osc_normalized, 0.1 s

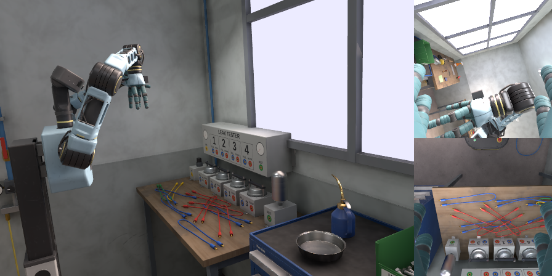R 346 -39 600, 0 0 -100, 0 100 0, 112, tips 19 -66 131, 19 66 131, -19 66 131, -19 -66 131. L 421 166 734, 43 -89 11, -29 -2 96, 112, tips 19 66 131, 19 -66 131, -19 -66 131, -19 66 131. Base. Camera 30 -1395 674, 41 89 -17, 90 -43 -7

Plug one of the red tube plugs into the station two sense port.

[0.000, 0.000, 0.000, 0.000, 0.000, 0.000, -1.00, 0.000, 0.000, 0.000, 0.000, 0.000, 0.000, 0.000, 0.000, 0.000, 0.000, 0.000, 0.000, 0.120, 0.112, -0.107, -0.188, 0.168, 0.141, -1.00, 0.000, 0.000, 0.000, 0.000, 0.000, 0.000, 0.000, 0.000, 0.000, 0.000, 0.000, 0.000, 0.000, 0.000, 0.000]
